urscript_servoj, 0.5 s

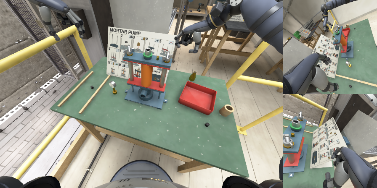R joints 101 48 -82 81 107 -71 -5, 608 -202 1004, -9 11 -99, 75 67 0, 30, tips 16 16 107, 16 78 108, 6 44 74, -10 40 66, -21 39 60. L joints 112 50 -83 70 122 -90 -41, 562 279 1092, 0 0 -100, -34 94 0, 70, tips 15 -4 125, 24 -89 125, 7 -89 125, -10 -40 66, -21 -39 59. Torso joints 555. Base. Camera 127 0 1262, 64 0 -77, 0 -100 0
servoj([1.7584, 0.8292, -1.4285, 1.4076, 1.8605, -1.2362, -0.0856]) # right
rq_move(174) # right
set_thumb([0.016, 0.016, 0.107]) # right
set_index([0.016, 0.078, 0.108]) # right
set_middle([0.006, 0.044, 0.074]) # right
set_ring([-0.010, 0.040, 0.066]) # right
set_little([-0.021, 0.039, 0.060]) # right
servoj([1.9584, 0.8795, -1.4494, 1.2226, 2.1371, -1.5789, -0.7240]) # left
rq_move(69) # left
set_thumb([0.015, -0.004, 0.125]) # left
set_index([0.024, -0.089, 0.125]) # left
set_middle([0.007, -0.089, 0.125]) # left
set_ring([-0.010, -0.040, 0.066]) # left
set_little([-0.021, -0.039, 0.059]) # left
set_torso([0.555])
set_base([0.000, 0.000, 0.0000])

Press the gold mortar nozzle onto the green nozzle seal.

servoj([1.6203, 0.8791, -1.4627, 1.2081, 1.8499, -1.1434, -0.4324]) # right
set_thumb([0.016, 0.015, 0.107]) # right
set_ring([-0.010, 0.040, 0.065]) # right
set_little([-0.021, 0.039, 0.059]) # right
servoj([1.9623, 0.8756, -1.4488, 1.2162, 2.1377, -1.5838, -0.7236]) # left
set_thumb([0.015, -0.005, 0.125]) # left
set_index([0.024, -0.090, 0.125]) # left
set_middle([0.007, -0.090, 0.125]) # left
set_little([-0.022, -0.040, 0.059]) # left
set_torso([0.553])
set_base([0.000, 0.000, -0.0004])
